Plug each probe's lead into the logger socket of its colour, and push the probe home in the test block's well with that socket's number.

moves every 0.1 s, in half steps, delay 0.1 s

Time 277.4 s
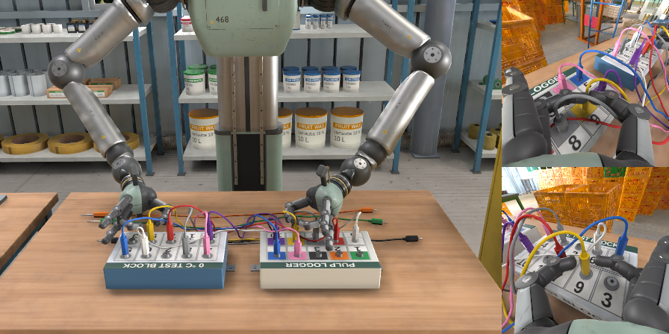C523 R435646512539524411409498459023t500478629i523603629m500520630r477601630e367575608 L520645508429530436433501574000t500512624i523406637m500498621r477406636e613566580

L506496500m500485509
Lt500507504i500490492r500488490
Li500496496m500488506r500491491
Li500498498m500496502r500494494
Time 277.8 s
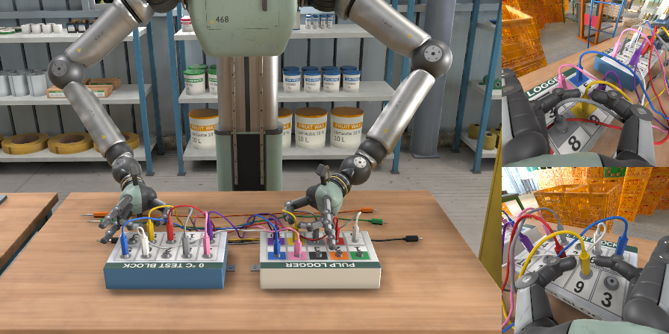C523 R435646512539524411409498459023t500478629i523603629m500520630r477603629e367575608 L520645508429530436433501574016t500518629i523399630m500484630r477397629e613565580

L506500502500500500500t500495500m500502500r500498498
Lt500493500m500505500r500499499
L504500502t500494500m500505500r500500499
Lt500496500m500505500
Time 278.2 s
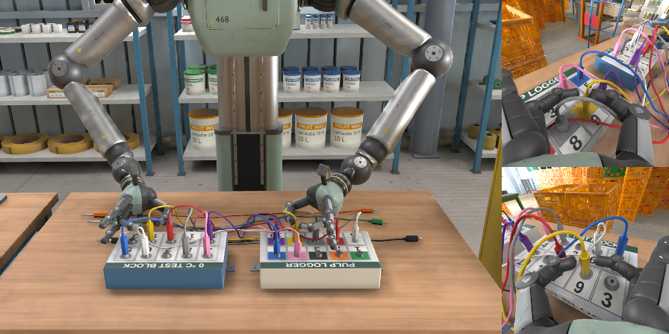C523 R435646512539524411409498459023t500478629i523603629m500520630r477603629e367575608 L521645507429531436433501574012t500514629i523398629m500485631r477398630e613565580

Lt500497500m500505500
Lt500502500m500505500r500497497
Lm500505500
Lm500505500
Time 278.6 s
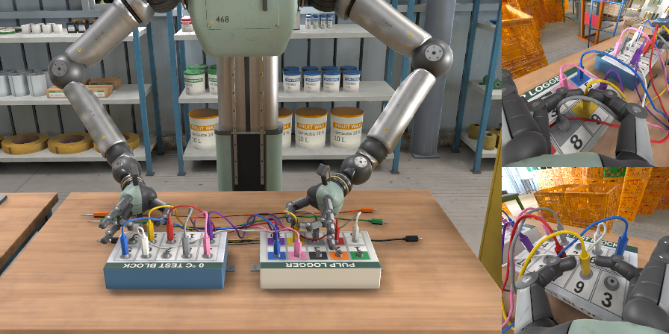C523 R435646512539524411409498459023t500478629i523603629m500520630r477603629e367575608 L521645507430531436433501574004t500513629i523398629m500491631r477402633e614565580

Lm500505500
Lm500505500
Lt500495498i500501501m500507496r500496497
Lt500485491i500505504m500520484r500499499
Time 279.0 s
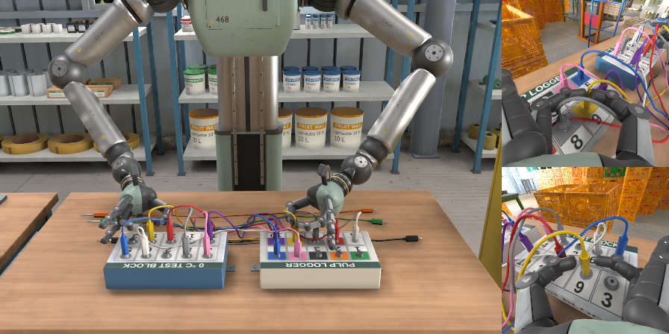C523 R435646512539524411409498459023t500478629i523603629m500520630r477603629e367575608 L521645507430531436433501574002t500515629i523398629m500495631r477402633e614565580

Lt500477484i500506505m500529472r500502501
Lt500477483i500506505m500531469r500505504
Li500506505m500530470r500506505
Lt500481486i500506505m500527475r500507505
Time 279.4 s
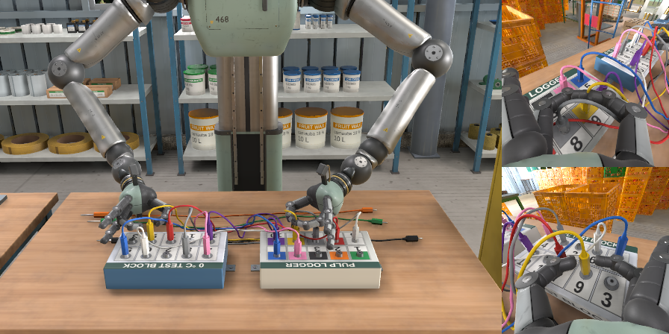C523 R435646512539524411409498459023t500478629i523603629m500520630r477603629e367575608 L521644507429530436433501574000t500510627i523404634m500498629r477405635e613565580

Lt500483488i500507505m500525478
L504506502t500485490i500504503m500523482r500502501
L504508502t500487492i500501500m500520485r500501501
L502514502t500489494m500517488r500501500
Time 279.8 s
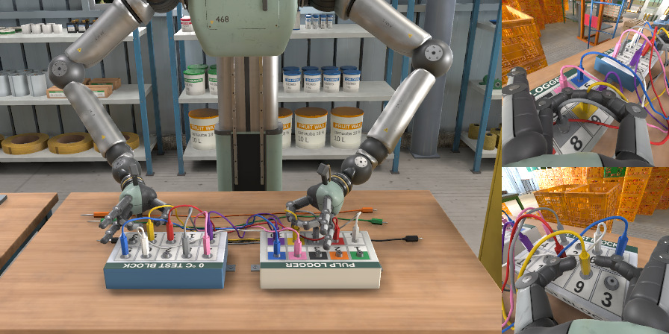C523 R435646512539524411409498459023t500478629i523603629m500520630r477603629e367575608 L521644507429530436433501574000t500510628i523410639m500497629r477411640e613565580

L502520504t500491495i500498498m500514491r500499499
L504528504t500493497i500501500m500511494r500497497e488512492
L504536506t500495498i500499500m500507496r500497498
L506544506t500497499i500498499m500505498r500496497
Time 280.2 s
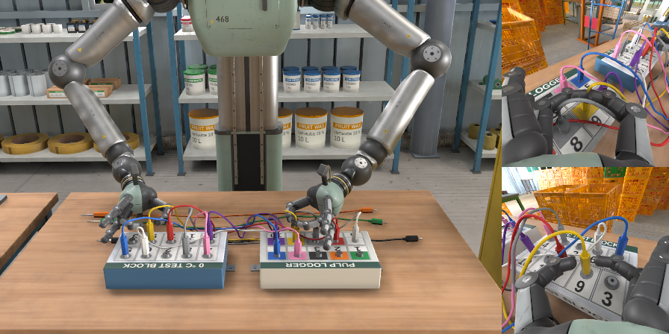C523 R435646513539524411409498459023t500478629i523603629m500520630r477603629e367575608 L521644507429528436433501574000t500510628i523410638m500497629r477410639e613566579

L506550508i500496497r500496497
L508552508i500494495r500495497
L510550508
L514544508t500495500m500511496
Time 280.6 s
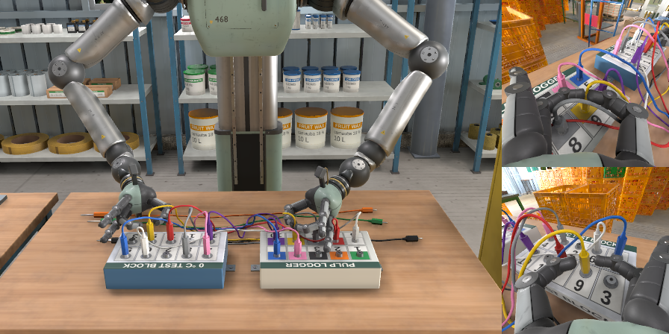C523 R434646513539523411409498459023t500478629i523603629m500520630r477603629e367575608 L520646507429530436433503574001t500511627i523407637m500493631r477406636e612566578

Lt500495499m500511495r500497498
hold
Lt500493499i500497498m500513494
L510542508i500496497
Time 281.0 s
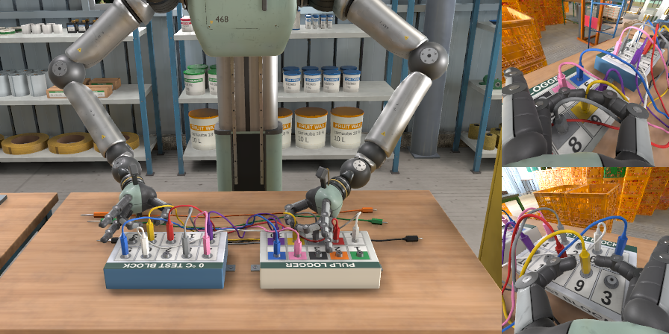C523 R435646513539524411409498459023t500478629i523603629m500520630r477603629e367575608 L520646507429529436433501574001t500512627i523405635m500493631r477404635e611567579

L508528506t500497500m500507496
L506512506t500505501i500496496m500495499r500495495
L504502504t500510501i500496496m500488499r500494495
L502496502t500511502m500487500r500494494
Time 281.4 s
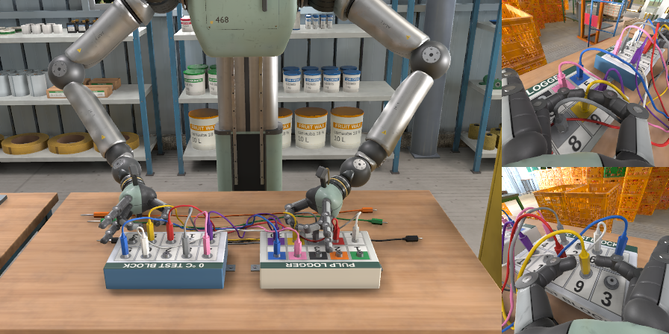C523 R435647512539524411409498459023t500478629i523603629m500520630r477603629e367575608 L520646507429531436433501574004t500513627i523401633m500491630r477404635e612566579

L502492502t500511503i500498498r500493494
L502490502t500508502r500494494
Lm500499500r500493494
Li500494495r500494494
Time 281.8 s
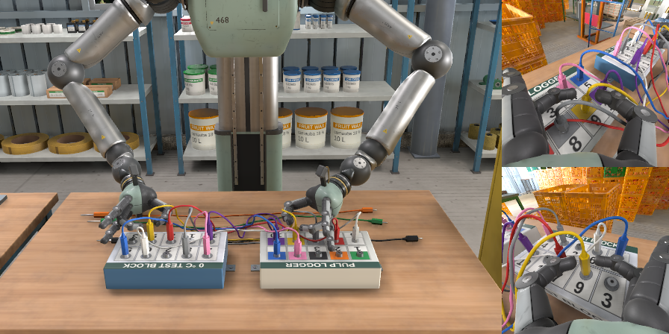C523 R435646512539524411409498459023t500478629i523603629m500520630r477603629e367575608 L520645507430531436433501574026t500523629i523403634m500480631r477401632e613566579

Li500494495r500494494
Li500496496r500495494
R500496504t500498500m500502500 L502496504t500499500i500498498r500495494
R495480516 L512480514r500495494
